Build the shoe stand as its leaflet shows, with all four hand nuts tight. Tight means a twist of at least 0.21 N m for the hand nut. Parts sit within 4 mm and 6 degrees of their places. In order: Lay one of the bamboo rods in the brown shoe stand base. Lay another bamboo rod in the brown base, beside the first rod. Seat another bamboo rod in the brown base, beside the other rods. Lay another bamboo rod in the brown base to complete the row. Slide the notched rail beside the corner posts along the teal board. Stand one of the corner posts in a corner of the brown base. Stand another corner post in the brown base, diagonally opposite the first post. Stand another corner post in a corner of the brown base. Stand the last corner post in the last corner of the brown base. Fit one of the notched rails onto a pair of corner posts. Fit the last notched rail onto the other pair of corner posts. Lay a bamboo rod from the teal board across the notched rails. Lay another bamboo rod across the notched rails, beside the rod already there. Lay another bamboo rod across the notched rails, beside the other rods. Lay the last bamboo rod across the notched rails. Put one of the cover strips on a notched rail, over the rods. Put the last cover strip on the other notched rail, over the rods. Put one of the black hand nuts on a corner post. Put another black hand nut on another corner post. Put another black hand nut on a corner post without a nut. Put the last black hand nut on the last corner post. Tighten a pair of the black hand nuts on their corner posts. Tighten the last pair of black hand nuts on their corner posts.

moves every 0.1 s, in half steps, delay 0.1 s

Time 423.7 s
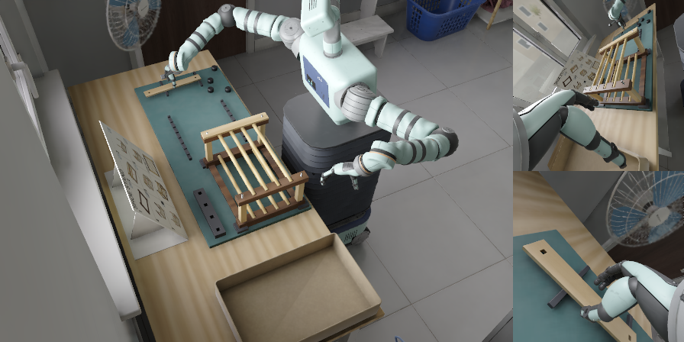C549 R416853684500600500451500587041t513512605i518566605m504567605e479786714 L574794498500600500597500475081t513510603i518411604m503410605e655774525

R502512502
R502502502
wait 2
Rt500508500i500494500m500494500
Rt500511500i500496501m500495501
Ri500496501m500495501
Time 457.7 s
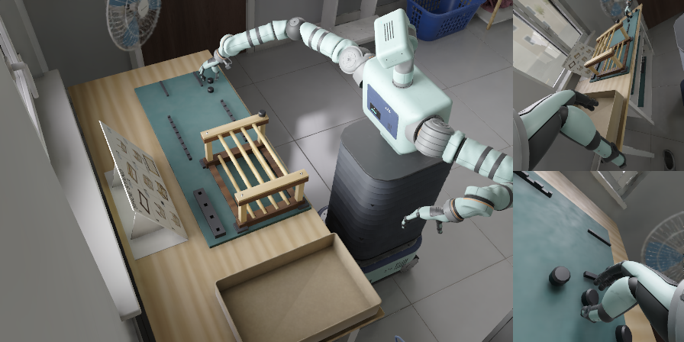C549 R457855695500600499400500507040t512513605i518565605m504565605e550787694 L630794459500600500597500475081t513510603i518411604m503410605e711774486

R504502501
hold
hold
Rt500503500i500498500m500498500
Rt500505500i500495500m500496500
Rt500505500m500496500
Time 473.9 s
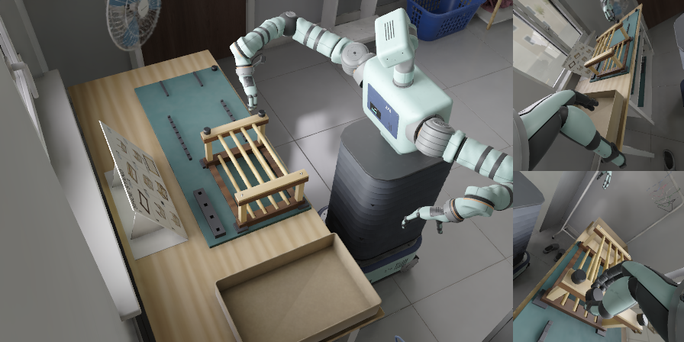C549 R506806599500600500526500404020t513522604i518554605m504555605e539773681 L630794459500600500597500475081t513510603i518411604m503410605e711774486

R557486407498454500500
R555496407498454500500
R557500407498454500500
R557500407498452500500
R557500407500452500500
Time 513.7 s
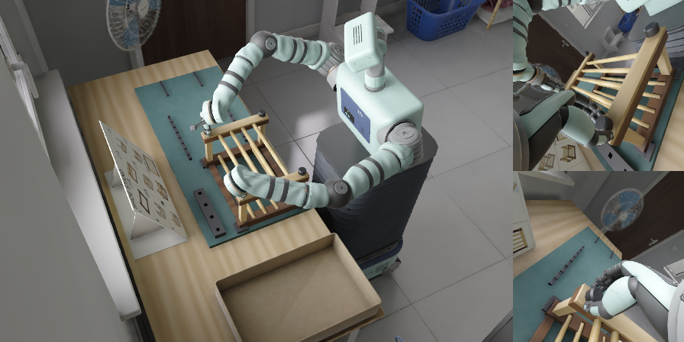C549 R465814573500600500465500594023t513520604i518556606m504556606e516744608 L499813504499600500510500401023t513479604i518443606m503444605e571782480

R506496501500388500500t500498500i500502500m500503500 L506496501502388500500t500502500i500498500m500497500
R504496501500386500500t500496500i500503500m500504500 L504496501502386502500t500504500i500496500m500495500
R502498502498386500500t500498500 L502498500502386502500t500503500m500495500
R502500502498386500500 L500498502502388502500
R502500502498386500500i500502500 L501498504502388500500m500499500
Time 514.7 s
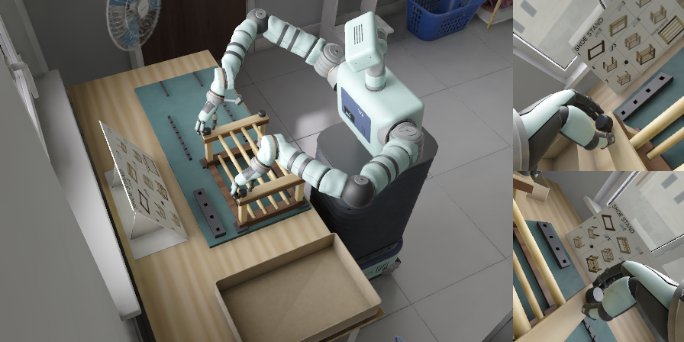C549 R466813573500600502444502418032t513517604i518562606m504562606e509759658 L500813504500600501576499565034t512483604i518437606m503437605e577763476

R502498500498388498500 L502496500498388500500
R504496499497396495500 L502492500496398497500
R504496499496438497500 L502492500496438499500
R505498497498480500500
R508496497500496498500
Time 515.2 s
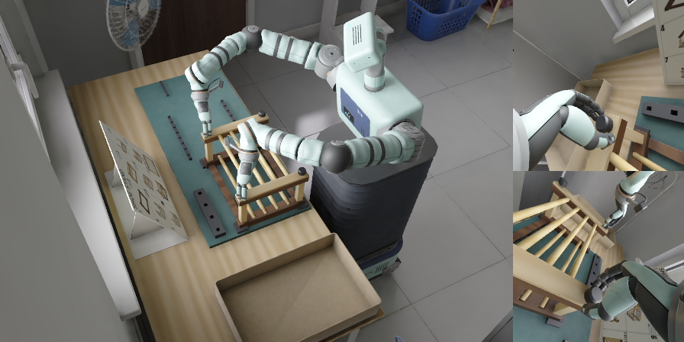C549 R465813574499600500518500402033t513517604i518562606m504562606e505770652 L499813504500600500508500600033t512484604i518438605m503437605e567755492

hold
hold
L502498500
hold
hold
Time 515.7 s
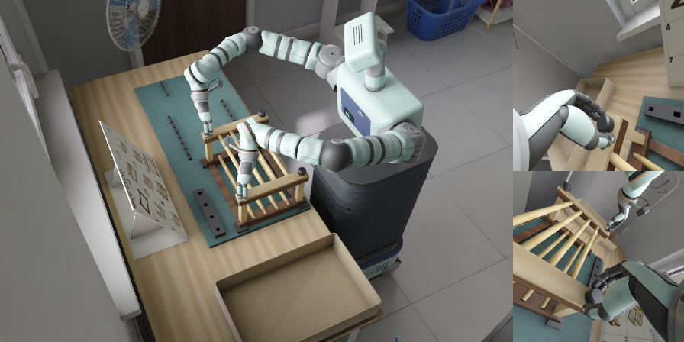C549 R466813573500600500520500402033t513517604i518562606m504562606e505770652 L499813504500600499507501600033t512484604i518438605m503437605e566755493

R504496499 L505498497
hold
hold
Ri500498499m500499499 Lt500499500i500499500
R502498500t500505500i500493499m500494499 L504498499t500495500i500503500m500505500
R502498500500502502500i500494500 L504500499
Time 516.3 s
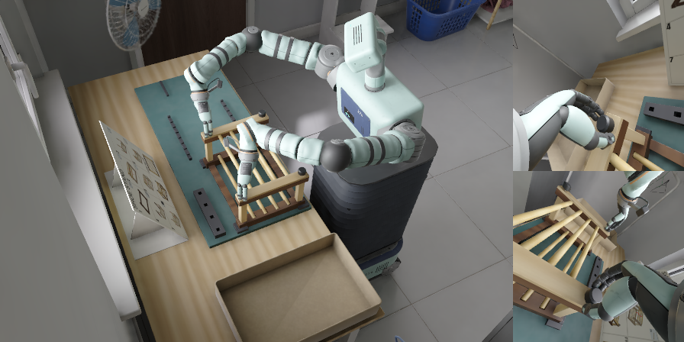C549 R466813573500600500520500402032t513517604i518561606m504562605e505770652 L499813504500600499507501600033t512483604i518438605m503437605e566755493

L504498501502502500500t500495500
R504496501500502500500t500504500i500501500m500496500 Lt500496500i500503500m500505500
Rt500506499i499496499m500499500 L502496498500502500500i500501500
R502498500500510500500t501513497i499491497m500497499 L502498498500510500500t501494499i500503500m500501500
R502498500502550500500t501515495i499489496m500496498e511474522 L504498501500548500500t501487496i499507498m501502498
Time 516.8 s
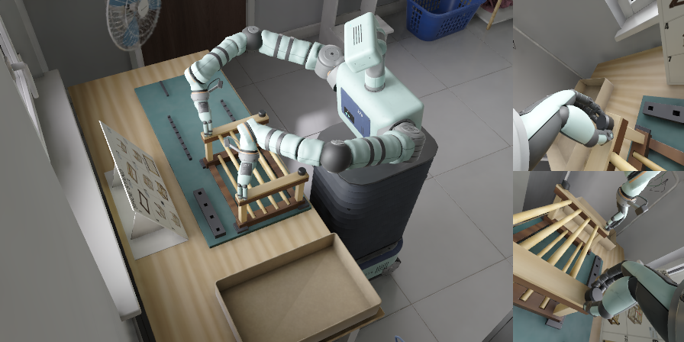C549 R466814573500600500519500402023t513521605i518557605m504557605e505770652 L499813504500600500508500600023t513479605i518441605m503444605e567755492

R504496499502590500500i500490497 L504498499500590500500t502482494i499511497m501504498
R506496497500608502500t502516495i500489497m500494498 L506496497502608500500t501484495
R506496497500610502500t503518495i499488497m500493498 L505496497502610500500t501484495i500513497m500506499
R504496499500608502500 L502496498500608502500
R502496500500608502500 L502496498500608502500
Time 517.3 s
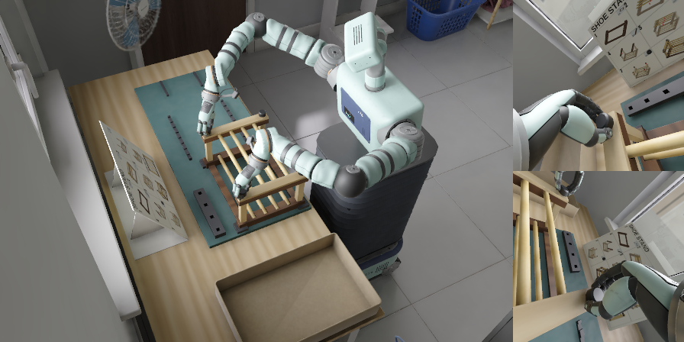C549 R466814573501600501436501423020t512523604i518555605m503556604e510756657 L500814504501600500582499558020t514476604i518441605m504445605e581767471

R502496500500610502500 L504496499502610500500t500484495
R500496498500614502500 L502496498502614500500
R500496498500614502500e500456393 L502496498502614502500
R502496500502614500500 L500496500502614502500
R502496502504616501500 L500496500502614500500
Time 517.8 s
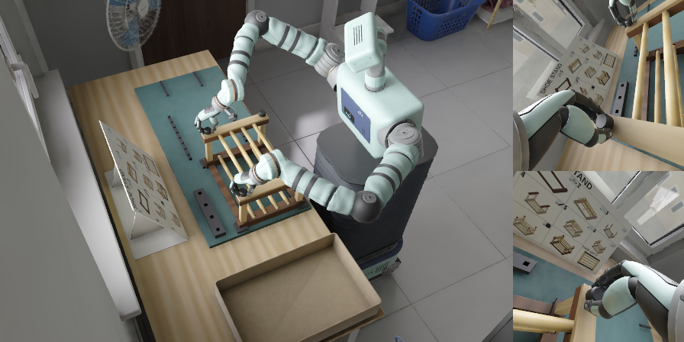C549 R465814573501600499401501517020t513523604i517555605m503556604e511744635 L500814503500600499591499458020t513476604i518441605m503446605e586780465

R502496502504616501500 L502496502502614500500
R502494500502614500500 L501496504502614500500
R502496500502610500500 L501494506500610500500
R504494501502576500500 L503494506500576500500
L503494506498530500500
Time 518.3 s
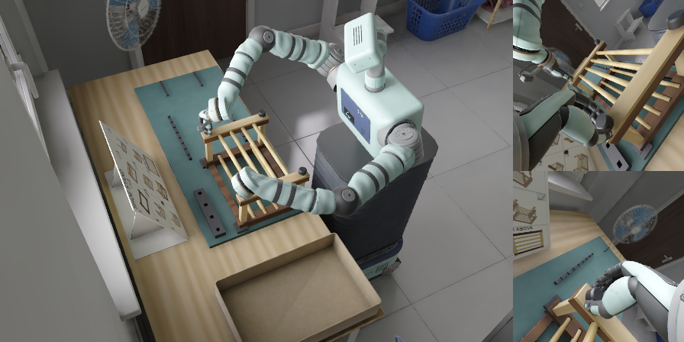C549 R465814573500600499458501591020t513523604i517555605m503556605e514744611 L499814503499600500517500401020t513476604i518442605m503446605e572783477

R506494501500506502500e503506480
hold
hold
hold
hold
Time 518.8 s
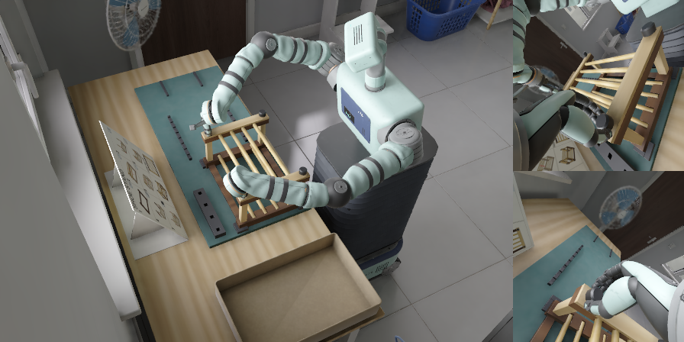C549 R465814573500600500471500596020t513522604i517555605m503556605e516744607 L499814503499600500504500400020t513476604i518442605m503446605e569782481

hold
R503494505 L505492505
hold
hold
Rt501518494m501494498 L504494503
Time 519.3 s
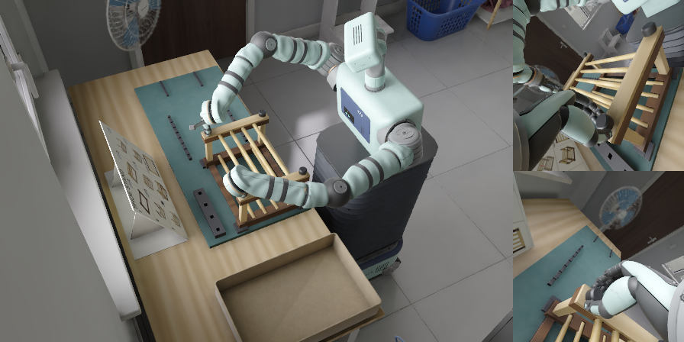C549 R465814573500600499470500596020t513522604i517555605m503556605e516744607 L499813504499600500504500400020t513476604i518442605m503446605e569782481

hold
Rt501517495i500489497 Lm500504498
Rt500508498i500495499m500497499 Lt501492498i500506499m500502499
R504494503500498500500t501500500i499500500m499500500 L506494503500498500500t500501500i500499500m500499500
R504494503500468500500t500499500i499501500m500501500 L504494503500468500500
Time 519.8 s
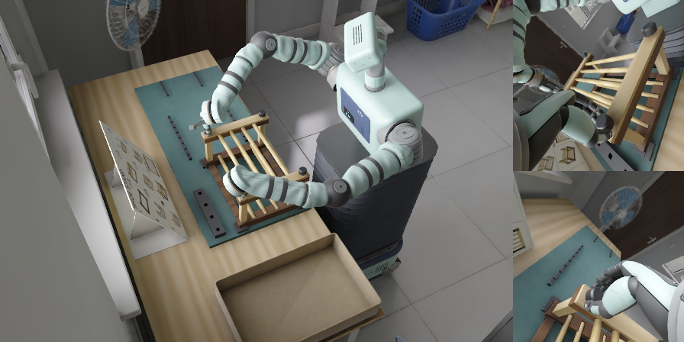C549 R465814573500600500471500596020t513522604i518555605m503556605e516744607 L499813504499600500504500400020t513476604i518441605m503445605e569782481

R502494502500424500500t500499500i500502500m500502500 L504494501500422500500t500501500i500498500m500498500
R504494503500396500500t500499500i500502500m500502500 L506496501500394500500t500501500i500498500m500498500e568518430
R506494501500386500500t500497500i500503500m500503500 L506496501502388502500t500503500i500497500m500497500
R504498501498384500500t500496500i500504500m500503500 L502498502502386502500t500504500i500497500m500496500
R502498502498386500500i501504500m500503500 L500498502502386502500i500499500
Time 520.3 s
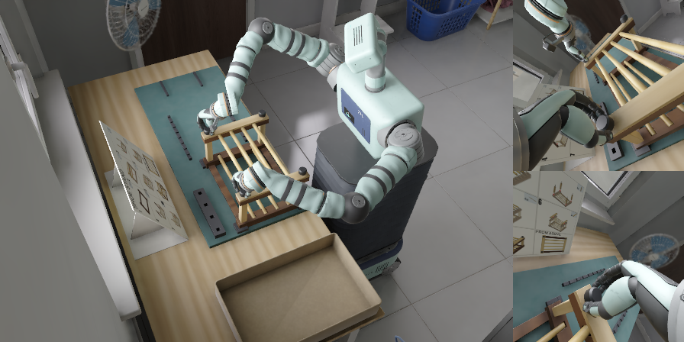C549 R465813573500600501416500554027t513519605i517558606m503559605e513741625 L500813503500600499568499427026t512479604i518438605m503442605e582783468

R501498504498386500500 L502498502502386502500i500501500
R502498502498386500500 L502496502502386502500m500498500
R504498503498386500500 L502496502500388500500t501501500
R504498503498388498500 L502498502500390500500t501501500
R500498502498390498500 L502498500498390500500
